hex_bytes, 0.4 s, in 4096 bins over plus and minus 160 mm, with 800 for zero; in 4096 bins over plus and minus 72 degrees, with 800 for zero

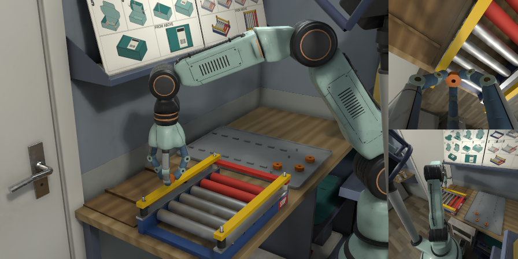R -70 538 1035, 1 100 1, 84 0 -54, 26, tips 0 -21 147, 18 10 146, -19 11 146. Base. Camera 1527, 0 37 93, 100 1 0

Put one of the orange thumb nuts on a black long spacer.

54E6998237FB7FE603EB5800800800800800800800800800800800800
